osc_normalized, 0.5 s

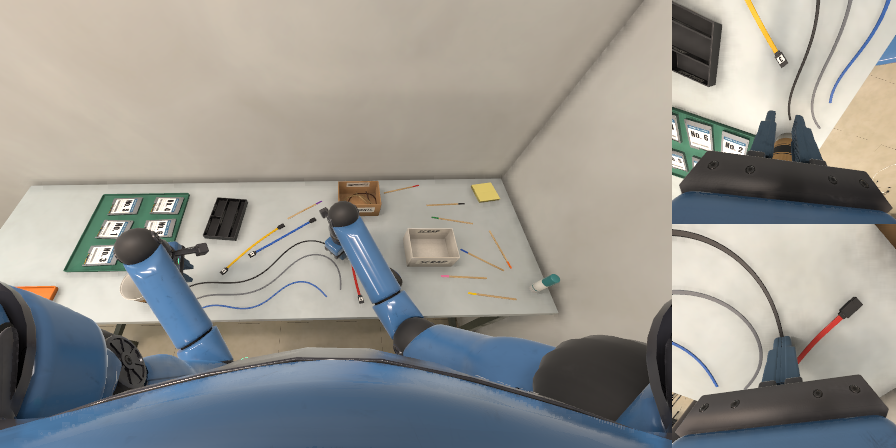R 453 -11 814, 0 0 -100, 73 -68 0, 0. L 355 415 891, 12 8 -99, -98 -15 -13, 25. Base. Camera 98 1 1596, 51 1 -86, 2 -100 0

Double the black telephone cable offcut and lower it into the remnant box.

[0.054, -0.098, 0.325, 0.021, -0.068, 0.702, 0.99, 0.000, 0.000, 0.000, 0.000, 0.000, 0.000, 0.47, 0.000, 0.000, 0.000]
